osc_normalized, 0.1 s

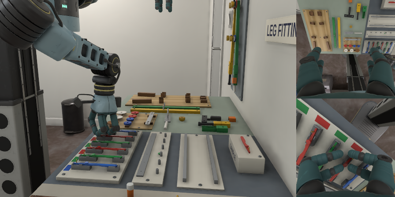R 272 -180 11, -7 -5 -100, -60 80 0, 8, tips 19 -12 109, 19 12 109, -19 12 109, -19 -12 109. L 434 125 409, 0 0 -100, 0 -100 0, 112, tips 19 66 131, 19 -66 131, -19 -66 131, -19 66 131. Base. Camera 515 -957 316, -13 97 -23, 99 13 -1

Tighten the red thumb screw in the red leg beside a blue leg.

[0.010, -0.004, 0.002, 0.001, -0.001, 0.059, 1.00, 0.000, 0.000, 0.000, 0.000, 0.000, 0.000, 0.000, 0.000, 0.000, 0.000, 0.000, 0.000, 0.000, 0.000, 0.000, 0.000, 0.000, 0.000, -1.00, 0.000, 0.000, 0.000, 0.000, 0.000, 0.000, 0.000, 0.000, 0.000, 0.000, 0.000, 0.000, 0.000, 0.000, 0.000]
